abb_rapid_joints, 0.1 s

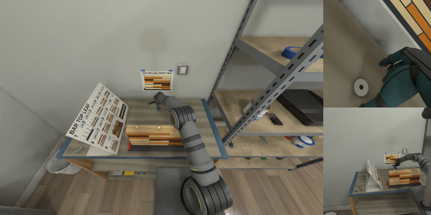R joints -17 59 3 62 -32 27 43, 661 186 49, 0 0 -100, 100 0 0, 60, tips 12 -10 103, 13 90 104, 5 36 65. Torso joints 591. Base. Head 0 47. Camera 20 159 713, 68 0 -73, 0 -100 0
MoveAbsJ [-17.3,58.9,3.3,62.3,-31.7,26.8,42.8], vmax, fine, tool0;
g_MoveTo 60.1;
Set_thumb [12.5,-9.7,103.2];
Set_index [12.9,89.6,103.6];
Set_middle [4.9,36.4,64.7];
Set_torso [591.0];
Set_base [0.0,0.0,0.0];
Set_head [0.0,46.9];

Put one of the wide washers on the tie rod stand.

g_MoveTo 55.5;
Set_thumb [12.4,-3.1,104.1];
Set_index [12.8,86.6,104.6];
Set_middle [5.2,36.6,62.5];
Set_base [0.0,-0.2,0.0];
